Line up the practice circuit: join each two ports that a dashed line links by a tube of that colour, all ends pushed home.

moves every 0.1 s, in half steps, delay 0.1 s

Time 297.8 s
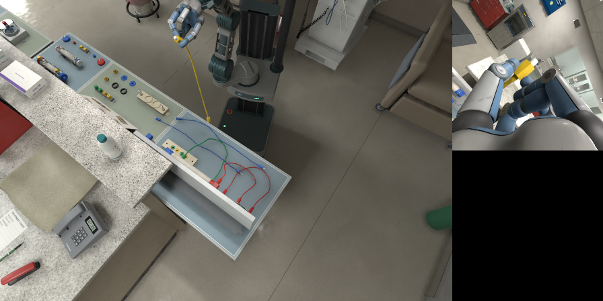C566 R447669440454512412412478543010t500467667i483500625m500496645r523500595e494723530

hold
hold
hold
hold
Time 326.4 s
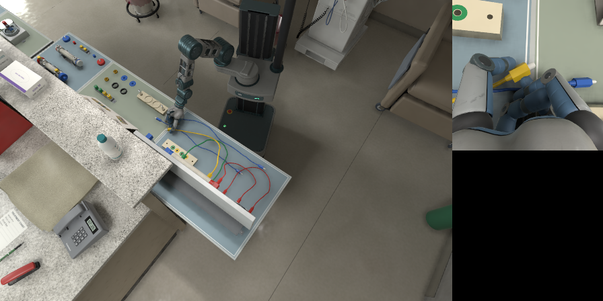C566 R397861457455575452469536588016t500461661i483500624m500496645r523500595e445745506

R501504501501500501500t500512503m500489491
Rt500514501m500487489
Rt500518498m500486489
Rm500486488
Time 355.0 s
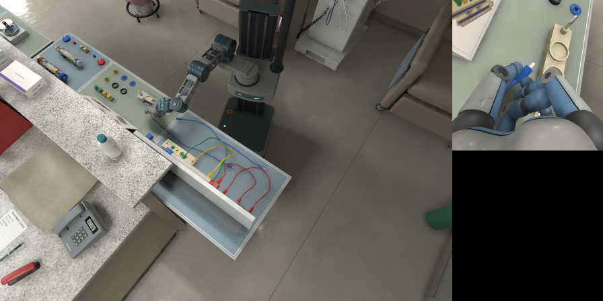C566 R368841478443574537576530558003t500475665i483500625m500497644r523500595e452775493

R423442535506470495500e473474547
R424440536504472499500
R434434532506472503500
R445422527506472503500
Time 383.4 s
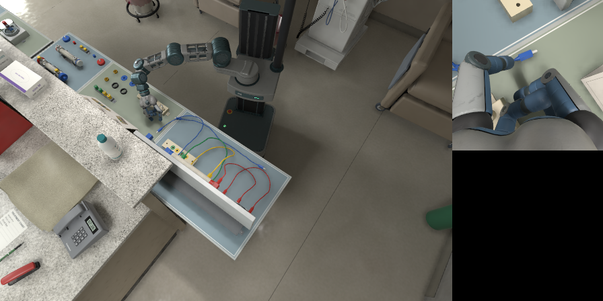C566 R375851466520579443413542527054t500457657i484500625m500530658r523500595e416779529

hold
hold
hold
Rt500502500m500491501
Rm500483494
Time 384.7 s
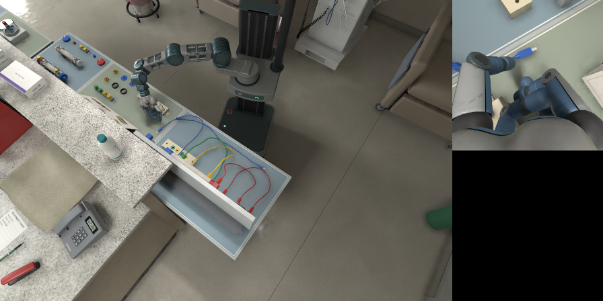C566 R374851466520579442413542527018t500459657i484500625m500496644r523500595e416780529

R505508485
R509516466
R514524454
R513526455501498499500
R511530465
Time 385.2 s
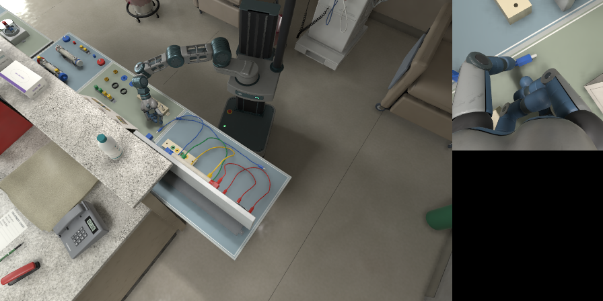C566 R376854461520579443413542527018t500459657i484500625m500496644r523500595e417781525

R506534475
R505528487
R502522496
R500512497
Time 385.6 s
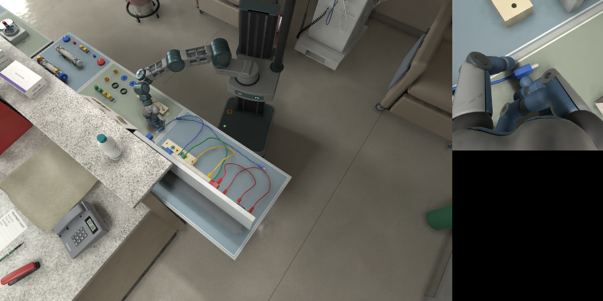C566 R378861455521579443414542527018t500459657i484500625m500496644r523500595e417784521

hold
hold
hold
Rt500515502
Rt500512505
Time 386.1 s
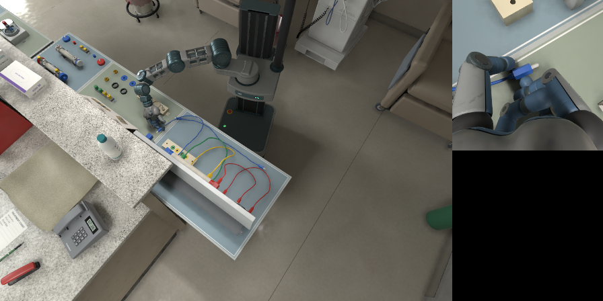C566 R378862455521579443413542527018t500459657i484500625m500496644r523500595e417785521

Rt500512504
Rt500513502
R499502501t500516500
Rt500520497
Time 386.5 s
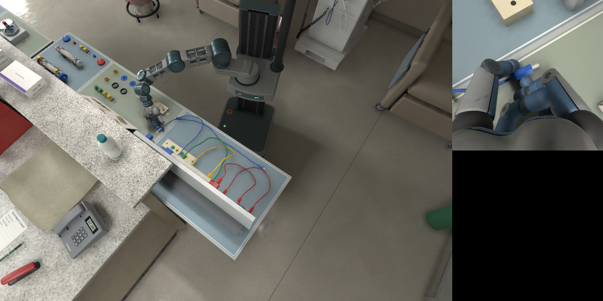C566 R378862455521579443413542527009t500468663i484500625m500496645r523500595e417785521

hold
Rm500492493
Rm500487489
Rm500485487
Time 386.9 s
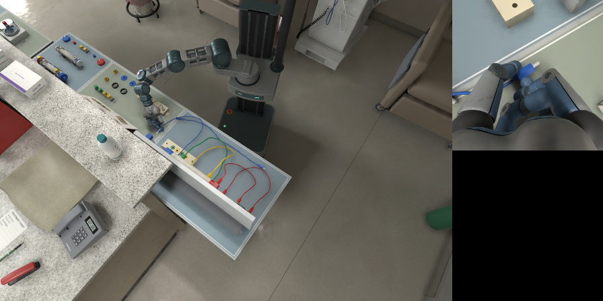C566 R378861455522579443414543526005t500472665i484500625m500497645r523500595e416785521

Rm500485486
Rm500485485
hold
hold
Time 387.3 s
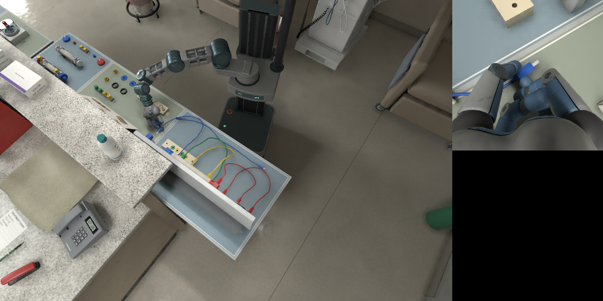C566 R378861455522579442414543526004t500472665i483500624m500495644r523500595e416785521

hold
R499494501500500500500
R501476499e503490503
R504454493500502503500
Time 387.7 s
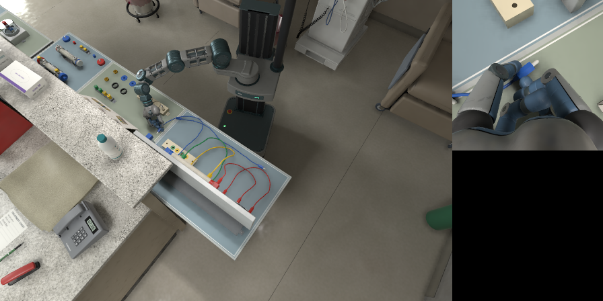C566 R378861455522579442414544526004t500472665i483500624m500495644r523500595e416785521

R509438486501504504500
R518436472504508510500e537428501
R527440455504512516500e562416499
R540444440505516520500e577424488
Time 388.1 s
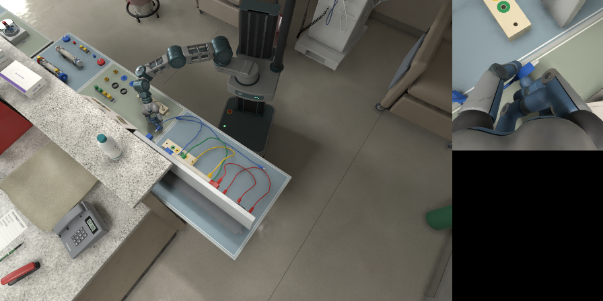C566 R379850452518580443413540530004t500473665i483500624m500495644r523500595e420776522

R547446428505520520500
R546460418505516517500
R540478421504510513500
R529494437
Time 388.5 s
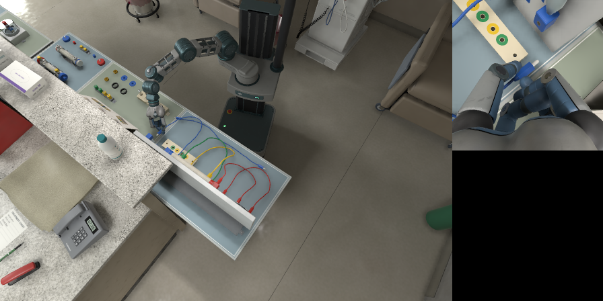C566 R388840438500583444413528541004t500473665i483500624m500495644r523500595e436762518

R520502454
R512502472
R506502486
hold
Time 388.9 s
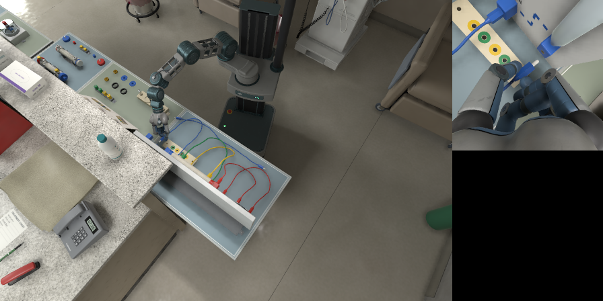C566 R392839428497584445413525543004t500473665i483500624m500495644r523500595e440760512

hold
R495500489509498495500
R489502480514494489500
R487504477512494492500
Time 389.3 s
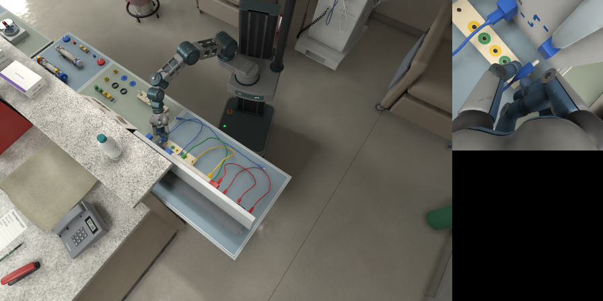C566 R392839427498584447413525543004t500473665i483500624m500495644r523500595e439761510

R489502486504498496500
R492496491
R495500491
R496502493
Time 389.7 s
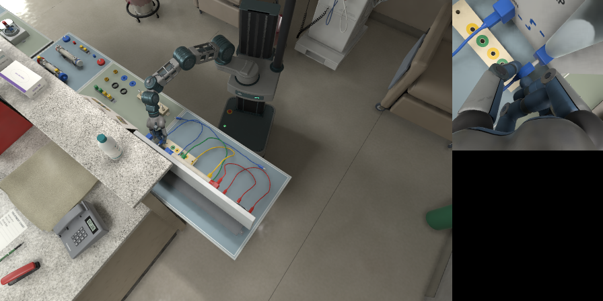C566 R390839424503587451413527542004t500473665i483500624m500495644r523500595e434763504

hold
hold
hold
hold
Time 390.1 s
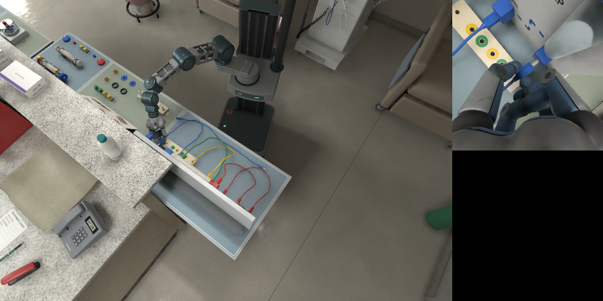C566 R390840423503587451413527542003t500473665i483500624m500495643r523500595e434763504

hold
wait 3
R500500500e503508506
R504500504e505506509
R504502504e505498506
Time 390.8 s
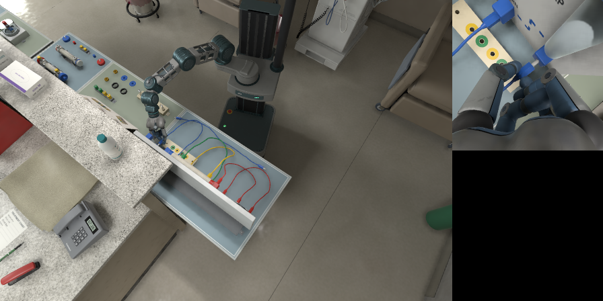C566 R390840424503587451413527542003t500473665i483500624m500495643r523500595e434764504

R503504500e504498502
R500502497
R497502497
R495500494
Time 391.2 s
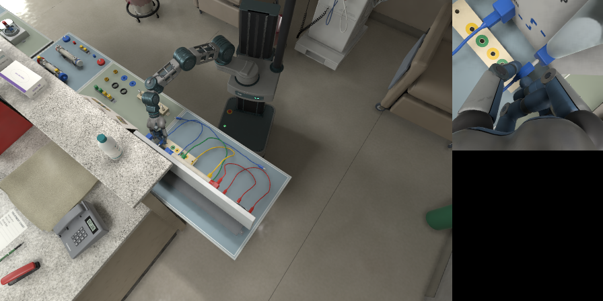C566 R390840424503587451413527542003t500473665i483500624m500495643r523500595e434764505

R496500493
hold
R499498496
hold
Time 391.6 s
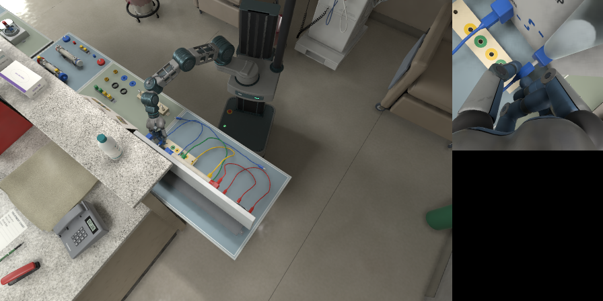C566 R389840423503587451413527542003t500473665i483500624m500495643r523500595e434764504

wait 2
R497498494
R495498491
R493498490
R493498490
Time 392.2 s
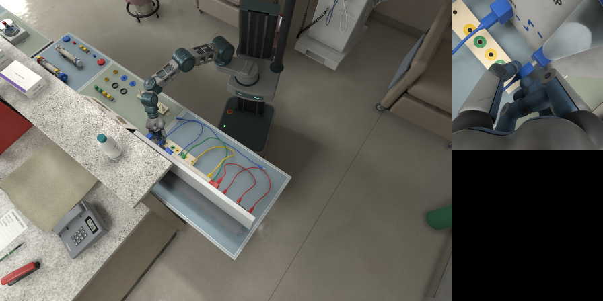C566 R389840423503587451413527542003t500473665i483500624m500495643r523500595e433765503

R495500491
hold
hold
hold
hold
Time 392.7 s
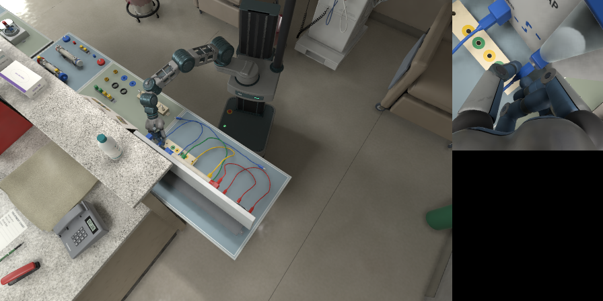C566 R388840422503587451413527542003t500473665i483500624m500495643r523500595e433765502

hold
Rt500496499m500509508
Rt500488497m500515508
Rt500488497m500516509
Rt500488496m500514506
Rt500486497m500515506
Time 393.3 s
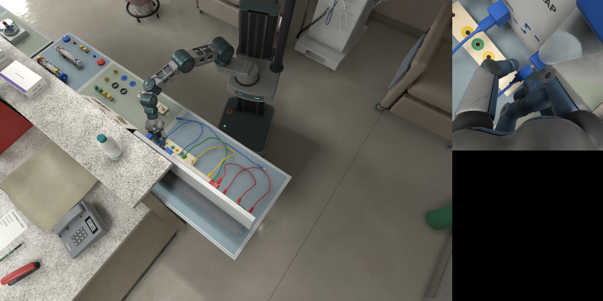C566 R388840421503587451413527542023t500464663i484500625m500506650r523500595e433765502

Rt500495497m500516506
Rt500501498m500514505
Rt500506498
Rt500505499m500504501
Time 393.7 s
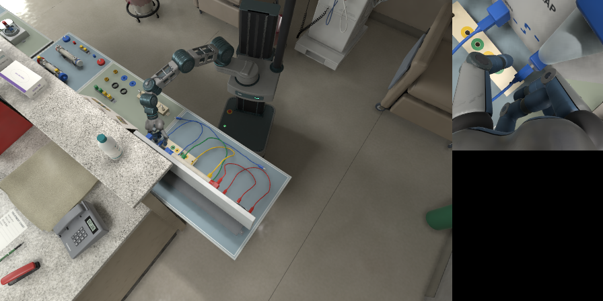C566 R388840421503587451413527542048t500455659i484500625m500523657r523500595e433765502

Rt500503499m500501500
Rt500502499
hold
hold
R508500512
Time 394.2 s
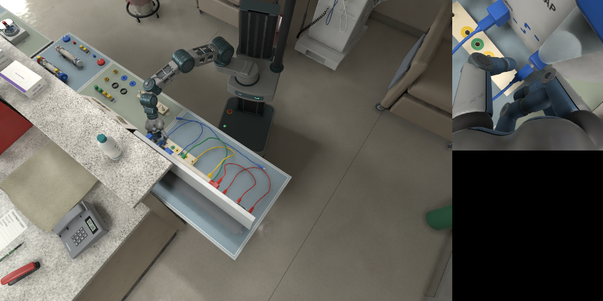C566 R388840421503587451413527542046t500461657i484500625m500526657r523500595e433765502

R516500520499504501500
R522500518496514504500
R525500506493524507500
R523500498494528508500
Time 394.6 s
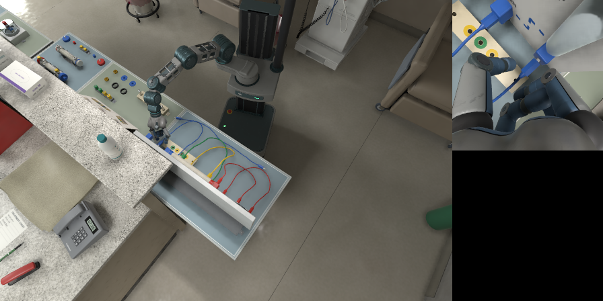C566 R391840424498586449416526548046t500461657i484500625m500526657r523500595e436763506

R518500496494526508500
R511500497497516506500e531496507
hold
hold
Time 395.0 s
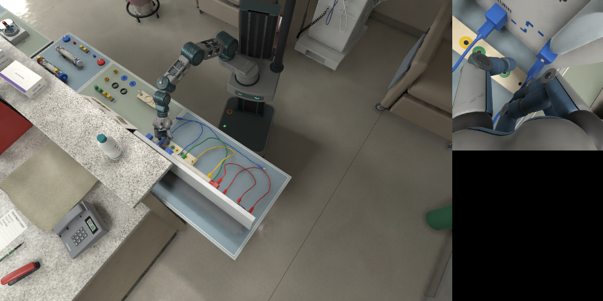C566 R394840423486584447423524559046t500461657i484500625m500526657r523500595e446759509

hold
hold
Rt500514503m500491501
Rt500512504
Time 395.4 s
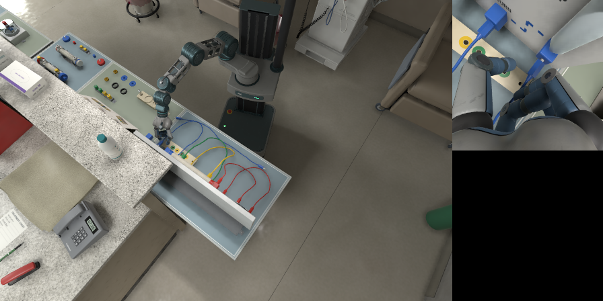C566 R394840423486584448423524559046t500461657i484500625m500526657r523500595e446759509

Rt500513503m500491501
Rt500520497m500490499
Rt500519496m500489498
hold
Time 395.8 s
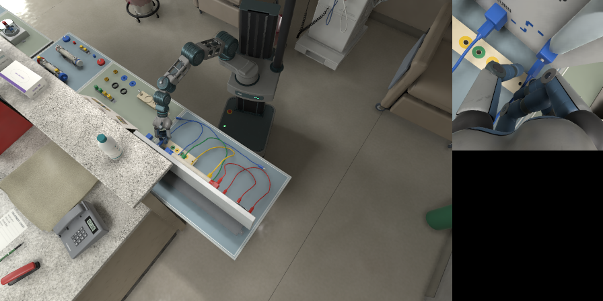C566 R394840423486584448423524559013t500482660i484500625m500515658r523500595e446759509

Rt500506498
Rt500507497m500492497
Rt500510495m500488494
Rt500513493m500485492
Rt500515492m500483490
Rt500517490m500481489
Rt500518488
R497500497
